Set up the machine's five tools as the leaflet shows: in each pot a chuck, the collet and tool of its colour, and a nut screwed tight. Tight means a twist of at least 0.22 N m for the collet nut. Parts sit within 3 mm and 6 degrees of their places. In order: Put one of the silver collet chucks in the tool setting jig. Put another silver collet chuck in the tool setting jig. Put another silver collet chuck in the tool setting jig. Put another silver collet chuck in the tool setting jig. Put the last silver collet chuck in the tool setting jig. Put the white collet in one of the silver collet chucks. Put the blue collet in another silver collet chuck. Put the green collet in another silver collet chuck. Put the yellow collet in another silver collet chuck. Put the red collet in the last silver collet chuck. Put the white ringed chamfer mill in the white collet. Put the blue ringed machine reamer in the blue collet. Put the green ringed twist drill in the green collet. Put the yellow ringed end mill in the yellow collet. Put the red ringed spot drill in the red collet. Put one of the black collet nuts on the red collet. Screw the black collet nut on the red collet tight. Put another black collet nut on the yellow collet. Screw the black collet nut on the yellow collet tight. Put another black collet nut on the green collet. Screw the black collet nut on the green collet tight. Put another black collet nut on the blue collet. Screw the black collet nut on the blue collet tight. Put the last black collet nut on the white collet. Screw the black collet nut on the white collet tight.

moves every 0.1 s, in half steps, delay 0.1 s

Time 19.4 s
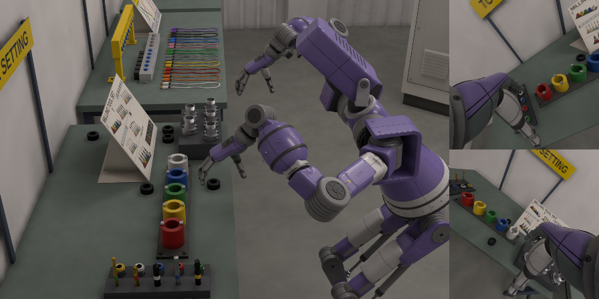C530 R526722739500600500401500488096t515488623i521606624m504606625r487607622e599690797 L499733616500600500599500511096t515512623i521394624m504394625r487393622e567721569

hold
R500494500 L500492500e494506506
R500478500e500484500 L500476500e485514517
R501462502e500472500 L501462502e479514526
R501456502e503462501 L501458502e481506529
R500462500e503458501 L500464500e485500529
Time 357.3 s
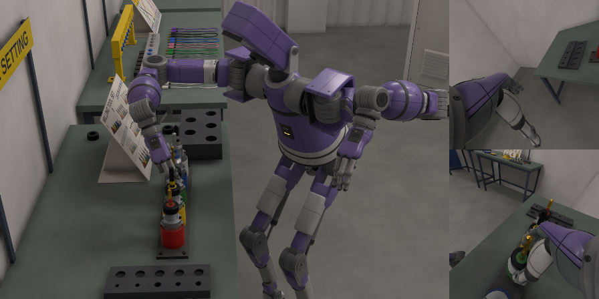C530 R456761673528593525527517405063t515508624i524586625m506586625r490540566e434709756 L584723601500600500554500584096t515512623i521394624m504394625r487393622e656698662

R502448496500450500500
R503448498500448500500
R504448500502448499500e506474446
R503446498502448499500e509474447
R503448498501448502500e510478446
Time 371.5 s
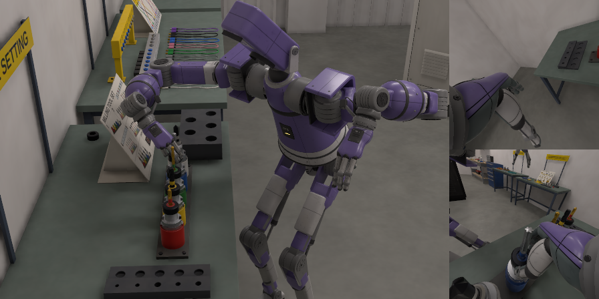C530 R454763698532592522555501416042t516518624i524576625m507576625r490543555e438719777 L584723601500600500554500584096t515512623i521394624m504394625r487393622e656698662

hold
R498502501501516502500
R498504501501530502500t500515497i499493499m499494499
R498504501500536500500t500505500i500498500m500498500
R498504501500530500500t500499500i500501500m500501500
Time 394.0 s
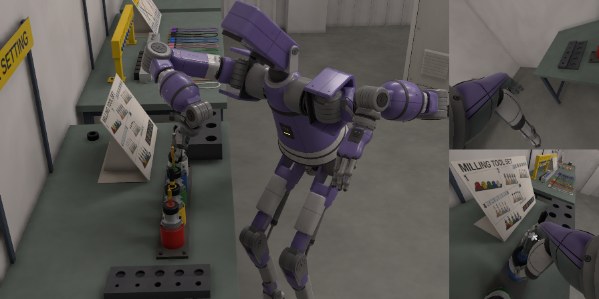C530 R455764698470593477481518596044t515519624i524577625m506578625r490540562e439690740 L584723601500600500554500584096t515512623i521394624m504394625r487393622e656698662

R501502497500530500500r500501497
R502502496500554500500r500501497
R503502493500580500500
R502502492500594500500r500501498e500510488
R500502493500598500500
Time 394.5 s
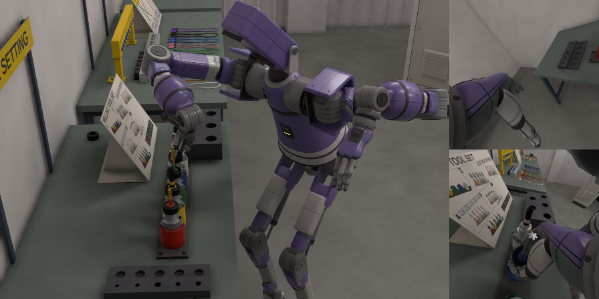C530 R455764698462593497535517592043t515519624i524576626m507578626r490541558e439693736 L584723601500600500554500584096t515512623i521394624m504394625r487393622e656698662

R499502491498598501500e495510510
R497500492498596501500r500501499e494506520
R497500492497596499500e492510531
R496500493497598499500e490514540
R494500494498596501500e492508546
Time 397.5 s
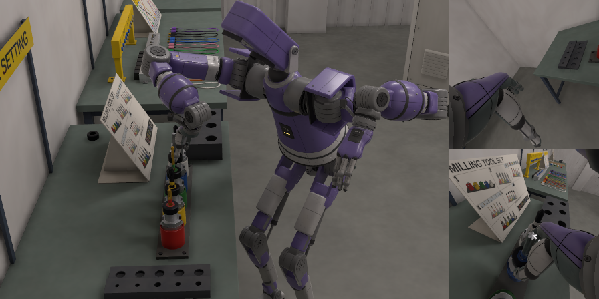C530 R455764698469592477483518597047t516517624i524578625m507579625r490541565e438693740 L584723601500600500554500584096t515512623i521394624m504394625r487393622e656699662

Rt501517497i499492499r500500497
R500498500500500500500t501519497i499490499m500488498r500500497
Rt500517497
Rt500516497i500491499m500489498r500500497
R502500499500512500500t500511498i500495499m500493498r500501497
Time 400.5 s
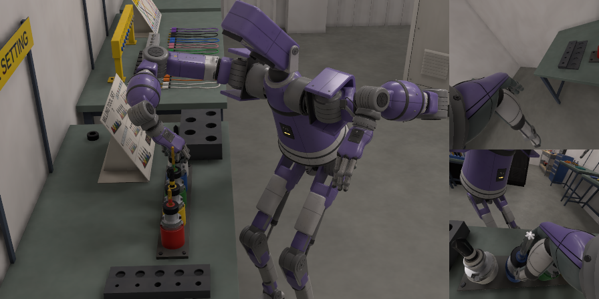C530 R455764697493593536595517473044t515517624i524576625m506576625r490540566e435700754 L584723601500600500554500584096t515512623i521394624m504394625r487393622e656698662

Rt504543484i498477494m499478492r500500497
R501500502503500501500t504543484i497475494m499477492r500500497
Rm500477492r500500497
Rr500500497
R498500501500510500500t505541485i498478494m501479493r500501497
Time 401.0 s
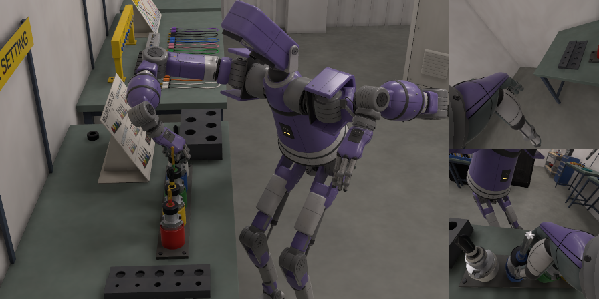C530 R455764697493593537595517474041t514518624i523575625m505575625r490540561e435700753 L584723601500600500554500584096t515512623i521394624m504394625r487393622e656698662

R498500501500526500500t505542484i498477494r500501497e501494521
R497500502501538502500t506544483i498476493m500478492r500501497
R497500502501542502500
R498502501500534500500t509543483m499477491r500501498
hold
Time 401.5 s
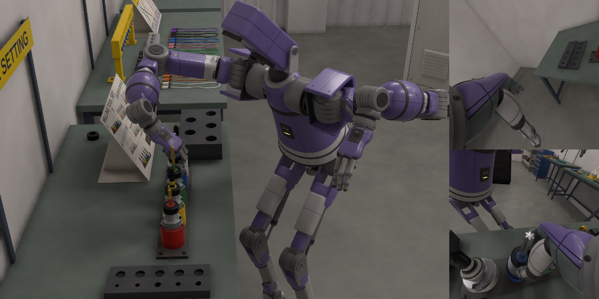C530 R455764697504592538583518448041t510519624i526574625m506575625r490542557e435700760 L584723601500600500554500584096t515512623i521394624m504394625r487393622e656698662

hold
hold
R498502501500514500500t512543483m500477492r500501500
R498502501500526500500
R498500501500528500500
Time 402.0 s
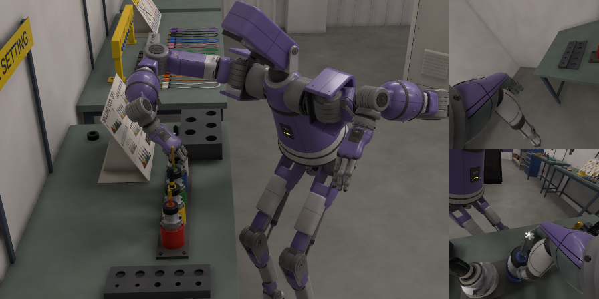C530 R454764697508592537578518440041t510519624i526574625m507575625r490543556e436700763 L584723601500600500554500584096t515512623i521394624m504394625r487393622e656698662

R498500501500528500500t513543483i495476493
hold
R500500500500508500500
Rt515544483
hold
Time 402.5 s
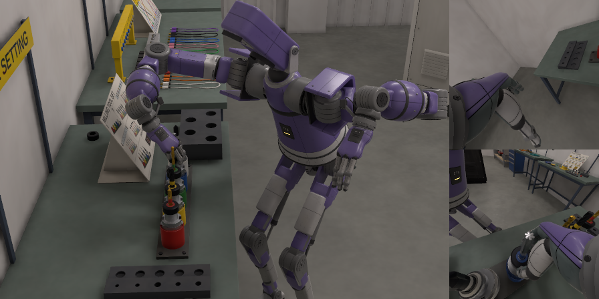C530 R454764697512592536570518431041t510519624i525574625m507575625r490543556e436701766 L584723601500600500554500584096t515512623i521394624m504394625r487393622e656698662

Rt512534489i496482495m499482494
Rt504512498i498494499m500494499
Rt499500500i500501500m500501500
Rt499499500m500501500
Rt500499500i500502500m500502500
Rt500499500i500502500m500502500
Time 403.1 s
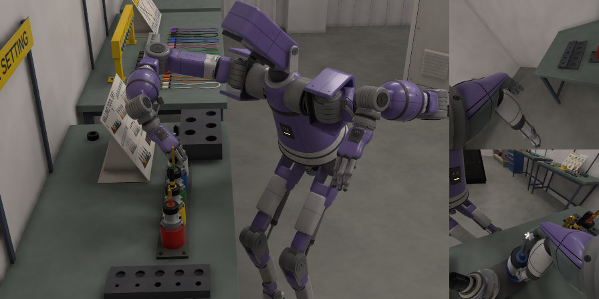C530 R454764697512592536569518430046t510516624i525577625m507578625r490543556e436701766 L584723601500600500554500584096t515512623i521394624m504394625r487393622e656698662

Rt501495500i500506500m500506500r500499501
Rt504492500i499508500m500508500r500499505
Rt504495500i499505500m500505500r500497507
Rt503499500i499501500m500501500r500498507
Rt502501500m500498500r500499505
Rr500500503
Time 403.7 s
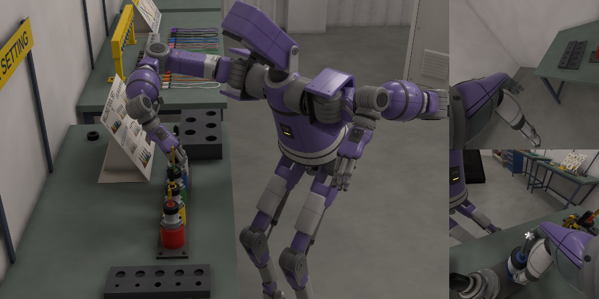C530 R454764697512592536569518430058t514510624i524583625m507584625r490540563e436701766 L584723601500600500554500584096t515512623i521394624m504394625r487393622e656698662

R500496500t501501500e501494502
R500476500r500500501e503484505
R500452500e504480507
R500428500e505478508
R500416500t500503500i499497500m500497500e506474506
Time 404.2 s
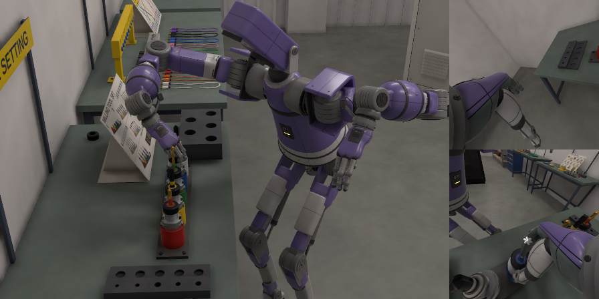C530 R454757697512592536569518430057t515511624i524583625m507583625r490540566e437697767 L584723601500600500554500584096t515512623i521394624m504394625r487393622e656698662

R500408500t501506500e507472503
R498410501500502500500t501520498i499490499m499491498r500500498e505482504
R486414511499514503500t500504500i500498500m500497499r501500500e507490522
R471422528500530504500t500496500m500501500r500500501e509500540
R449432547500544507500e512516559
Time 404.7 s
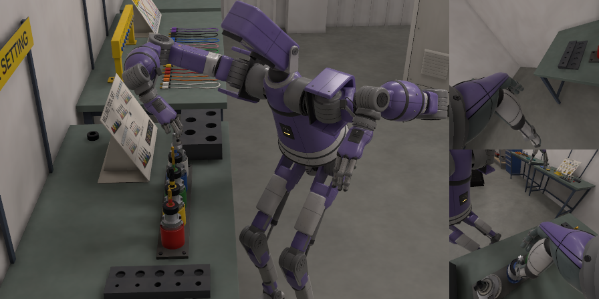C530 R453734699513593534564518425039t515522624i523577625m506576624r490540565e439693772 L584723601500600500554500584096t515512623i521394624m504394625r487393622e656698662

R435448561501552509500m500502501e516526568
R431462563501556509500i500501500e518528565
R433472562502556511500e519528559
R436478560505556511500
R438482559507556510500
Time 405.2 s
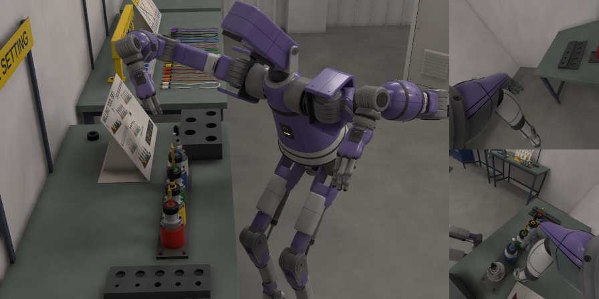C530 R436722714521594526518522404050t515514624i524579625m506579625r490540566e443700789 L584723601500600500554500584096t515512623i521394624m504394625r487393622e656698662

R439486556507556507500
R439488556507558507500
R439490556508556509500
R440492555510556508500
R440494555509556506500
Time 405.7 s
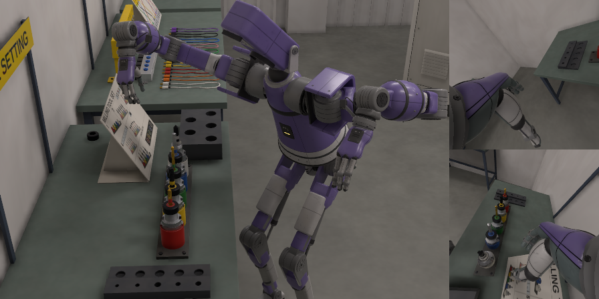C530 R419718729526595519466528410050t515514624i524579625m506579625r490540566e447704797 L584723601500600500554500584096t515512623i521394624m504394625r487393622e656698662

R440494555510556505500
R441496557512556504500
R439500556512556504500
R435502561511556502500
R433504562513554501500
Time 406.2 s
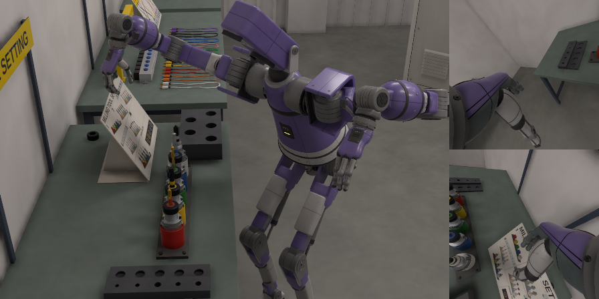C530 R403717745532594512424533444050t515514624i524579625m506579625r490540566e448704798 L584723601500600500554500584096t515512623i521394624m504394625r487393622e656698662

R431510566512554500500
R429514567512552500500
R437522562509544499500
R448528552509536499500
R470532534507524500500
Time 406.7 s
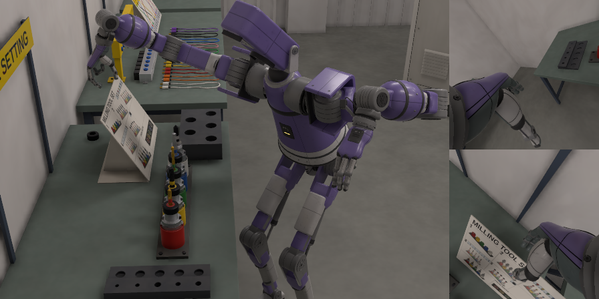C530 R386721762538593503408538487050t515514624i524579625m506579625r490540566e447703795 L584723601500600500554500584096t515512623i521394624m504394625r487393622e656698662

R490532514506512501500
R499522503
hold
hold
hold
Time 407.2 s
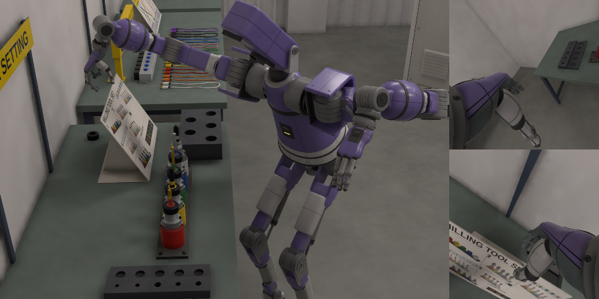C530 R383726765537593503407538496050t515514624i524579625m506579625r490540566e447705796 L584723601500600500554500584096t515512623i521394624m504394625r487393622e656698662

hold
R508512497500502500500t500502501i500499500m500499500
R516526495500504500500t500507500i500497500m500497499r500500499
R517534496t500502500i500498500m500498500
R517536496t500504500i500498500m500497500
R516536499499502498500t500499500m500499500
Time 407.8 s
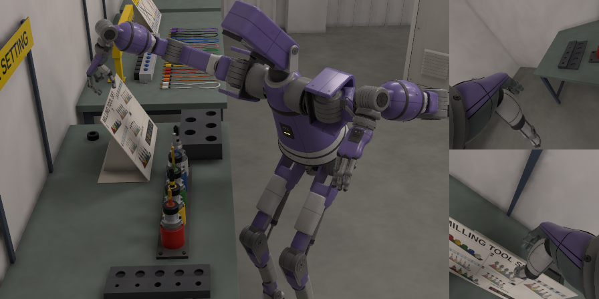C530 R386732764537593502407537497044t515518624i524577625m506577625r490540566e450708801 L584723601500600500554500584096t515512623i521394624m504394625r487393622e656698662

R514536500r500500501
R513532501
R512526500
R507514500
hold
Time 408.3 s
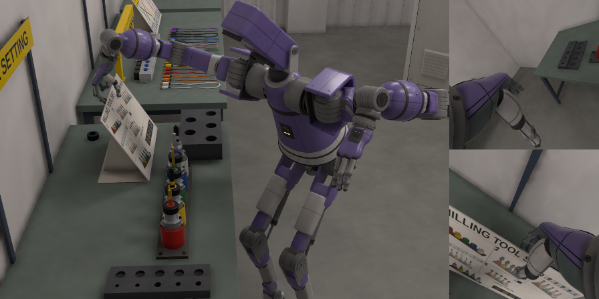C530 R390740764538593502408538498043t515518624i523577625m506576625r490540566e453710804 L584723601500600500554500584096t515512623i521394624m504394625r487393622e656698662

hold
Rt500502500i500497500m500498500
Rt500504500i500495500m500495500
Ri500495500
Rt500504500i500495500m500496500
Rt500504500i500495500m500496500
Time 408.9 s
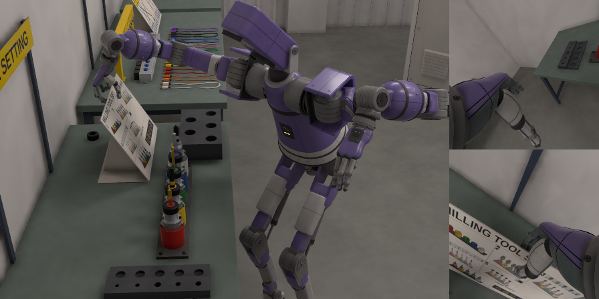C530 R390740764538592501408538498035t515521624i523572625m506572625r490540566e453710804 L584723601500600500554500584096t515512623i521394624m504394625r487393622e656698662

Ri500495500m500496500
Rt500504500i500495500m500496500
Rt499504500i500495500m500496500
Rt499504500i500495500m500496500
Rt500504500i500495500m500496500
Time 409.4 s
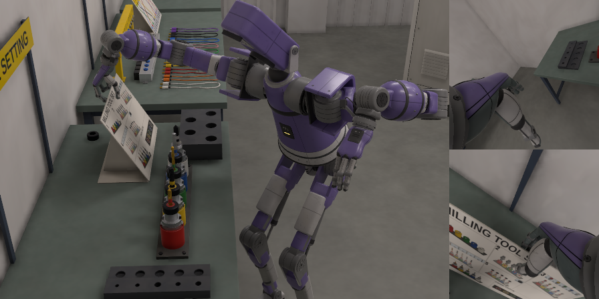C530 R390740764538592501408538498023t515527624i523564625m506566625r490540566e453710804 L584723601500600500554500584096t515512623i521394624m504394625r487393622e656698662

Rt500504500i500495500m500496500
Rt500504500i500495500m500496500
Rt500504500i500494500m500496500
Rt500504500i500494500m500495500
Rt500504500i500499499m500495500
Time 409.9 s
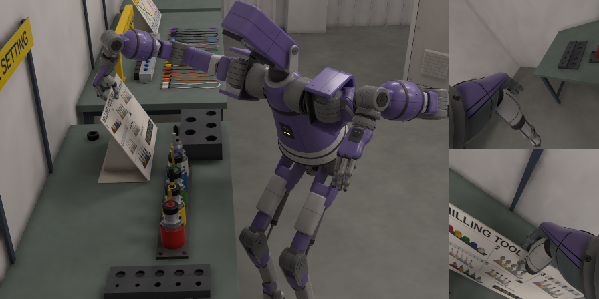C530 R390740764538593501408538498010t515533624i524557626m506560625r490540566e453710804 L584723601500600500554500584096t515512623i521394624m504394625r487393622e656698662

Rt500504500m500495500
Rt500504500m500495500
Rt500505500i500501500m499500500
Rt500505500m500501500
Rt500505500i500501501
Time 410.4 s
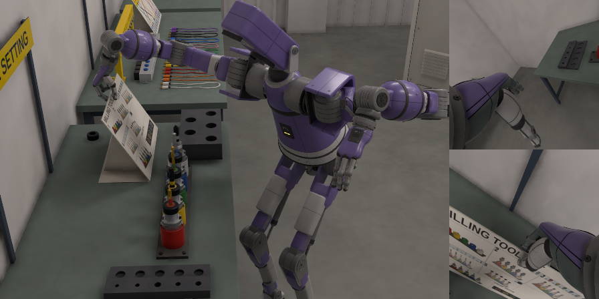C530 R390740764538592501408538498002t515538625i524557625m506555626r490540566e453710804 L584723601500600500554500584096t515512623i521394624m504394625r487393622e656698662

Rt500503499i500499500m500497499r500500499
Rt501509496i499496498m500493497r500500497
Rt502515493i498493497m499491496
Rt502516493m499491496r500500497
Ri499495498r500500497
hold
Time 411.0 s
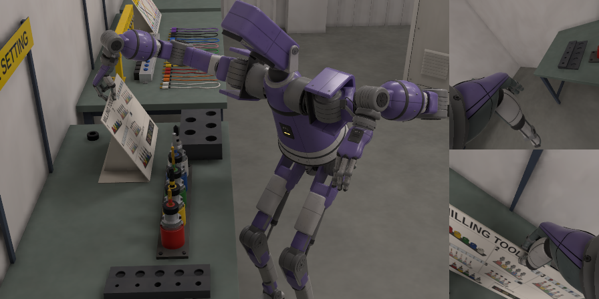C530 R390740764538592501408538498000t515541623i523555624m506555625r490540563e453710804 L584723601500600500554500584096t515512623i521394624m504394625r487393622e656698662

Rt501514495r500500497
Rr500501497
hold
Rr500501497
R500494500
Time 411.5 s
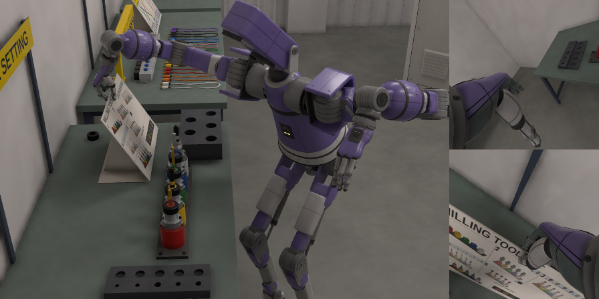C530 R390740764538592501408538498000t515541624i523555624m506555625r490541559e453710804 L584723601500600500554500584096t515512623i521394624m504394625r487393622e656698662

R498490497
R495490484m500491495r500501499
R492494472
R488498463500498500500
R486498457
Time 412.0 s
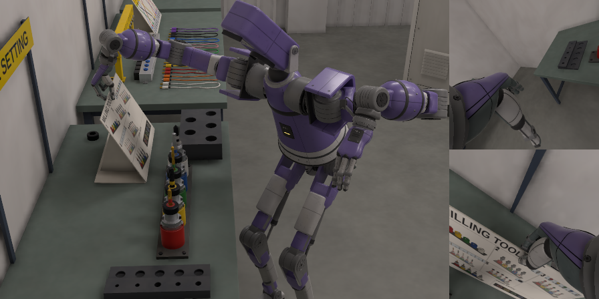C530 R388739760538592501408538498000t515541624i523555624m507555625r490543556e450709801 L584723601500600500554500584096t515512623i521394624m504394625r487393622e656698662

R485498455
R486498457
R486500457
R486500457
R485498455499498503500
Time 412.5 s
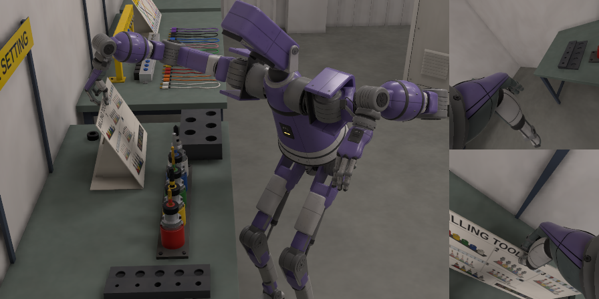C530 R385739748538592502408538497000t515541624i523555624m507555625r490543556e445706793 L584723601500600500554500584096t515512623i521394624m504394625r487393622e656698662

R486498457
R487498458e486484466
R488498460500500500500e487482468
R488498467
R492502477
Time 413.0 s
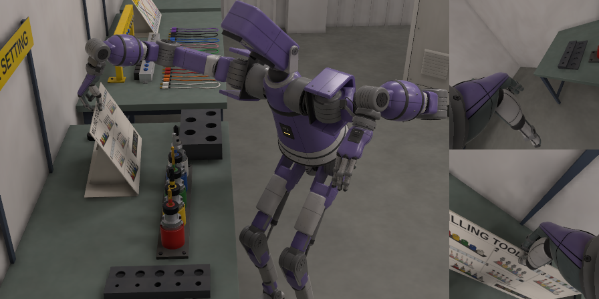C530 R381738737537593502407537496000t515541624i523555624m507555625r490543556e441703784 L584723601500600500554500584096t515512623i521394624m504394625r487393622e656698662

R497506488
R501508497
R500506500
R500504500t501510496i500497499m499492496
Rt500503499i500499500m500497499
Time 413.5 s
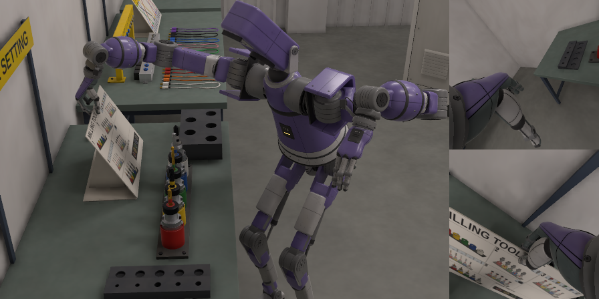C530 R380740735537593502407537496000t515541624i523555624m507555625r490543556e441703783 L584723601500600500554500584096t515512623i521394624m504394625r487393622e656698662

Rt500499500i500501500m500501500
Rt500499500i500501500m500502500
Rt500498500i500502500m500502500
Rt500498500i500503500m500502500
Rt500493500i500506500m500506500r500499501
Rt500488500i500512501m500511500r500499505
Rt500485500i500515501m500514500r500498506
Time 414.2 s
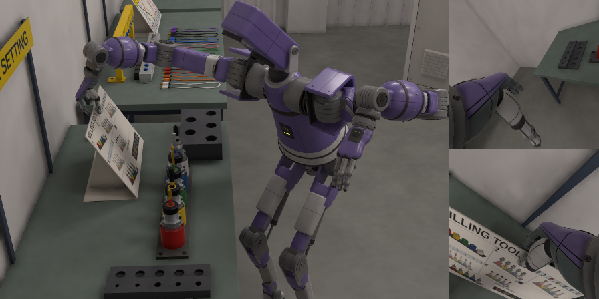C530 R380740735537593502407537496009t515535624i523560624m507560625r490542557e441703783 L584723601500600500554500584096t515512623i521394624m504394625r487393622e656698662

Rt500488500i500511501r500498506
Ri500504500m499505500r500499505
hold
Rr500500502
hold
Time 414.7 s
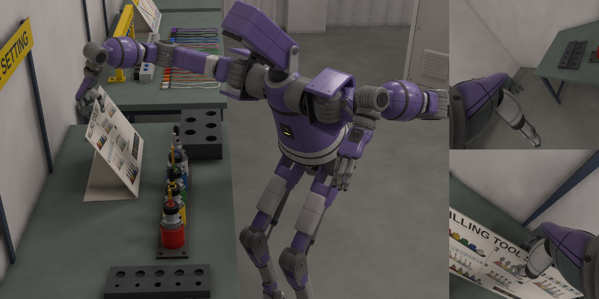C530 R380740735537593502407537496035t515521624i523572625m506572625r490540565e441703783 L584723601500600500554500584096t515512623i521394624m504394625r487393622e656698662

hold
R491478501t500497500i500503500m500503500
R482454502t500491500i500509500m500509500
R478436510t500486500i500514500m500514500
R476428525497504502500m500511500
R480436558493508504500
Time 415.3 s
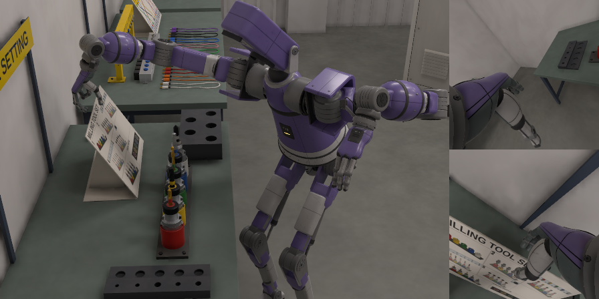C530 R377730736537593501407537496056t515511624i523583625m506583625r490540566e439698778 L584723601500600500554500584096t515512623i521394624m504394625r487393622e656698662

R484450589493510507500
R487468609494512509500
R488478610492514510500
R488490610490516511500
R487500613490518511500
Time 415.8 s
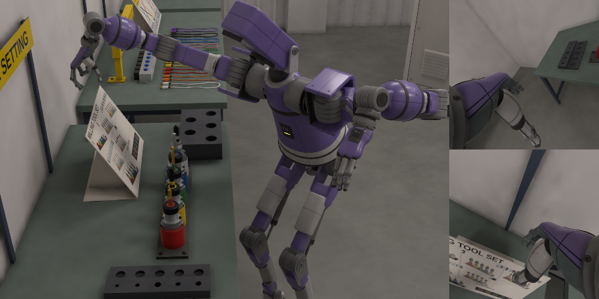C530 R372719761530595490405530504064t515507624i523586625m506586625r490540566e444700790 L584723601500600500554500584096t515512623i521394624m504394625r487393622e656698662

R488514610490518511500
R486526607489518512500
R484540605490518514500
R486554600493518514500
R486566585493518514500
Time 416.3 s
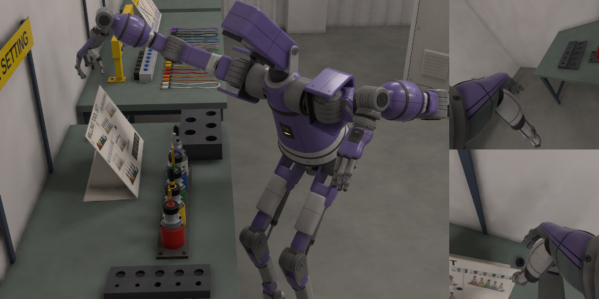C530 R367726790516596477404521517064t515507624i523586625m506586625r490540566e451708802 L584723601500600500554500584096t515512623i521394624m504394625r487393622e656698662

R486580574491518515500
R486592559491518515500
R486600545493518514500
R488604529493518514500
R489606519493516514500
